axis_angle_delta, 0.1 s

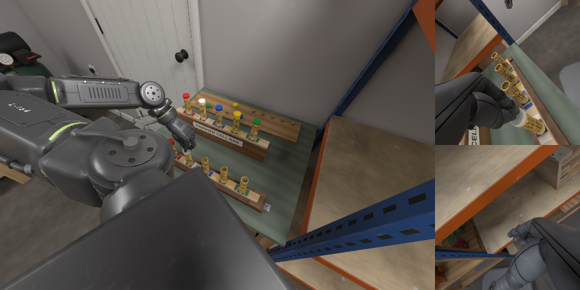R 261 -332 104, -14 87 -48, 76 -21 -61, 81, tips 13 -10 103, 18 89 104, 3 90 105, -11 90 102, -24 88 86. L 206 393 135, 1 0 -100, -46 89 0, 0, tips 12 -38 104, 20 -41 105, 5 -43 104, -8 -35 48, -18 -34 43. Base. Head 53 53. Camera 92 56 594, 36 49 -79, 80 -60 0

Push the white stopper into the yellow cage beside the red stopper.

right position: 0.1 0.1 0.1; rotation: -0.88 0.48 0.03 0.2
left position: 0.0 0.1 -0.4; rotation: -0.54 0.37 -0.76 0.1; thumb: 0.1 -0.8 -0.3; index: -0.1 0.3 -0.1; middle: 0.0 0.4 -0.2; ring: -0.1 -0.1 -0.1; little: 0.0 -0.1 -0.1
base: 0.0 0.0 0.0
